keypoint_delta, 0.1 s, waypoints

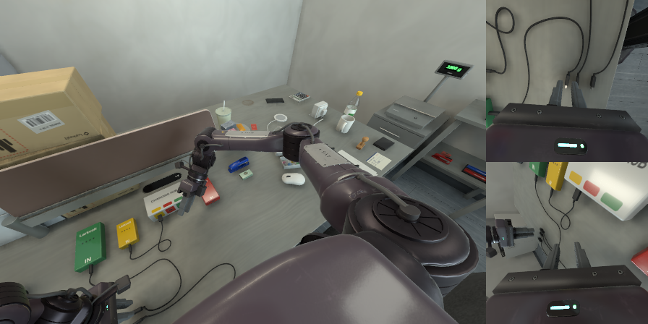R -215 558 274, -37 69 -62, 21 71 67, 28. L -315 601 3, 11 99 7, 53 0 -85, 17. Base. Camera 666, 0 74 68, 100 0 0

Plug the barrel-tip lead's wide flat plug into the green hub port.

R500500500500501500501501501 L494510496502499501502499501 B500500500
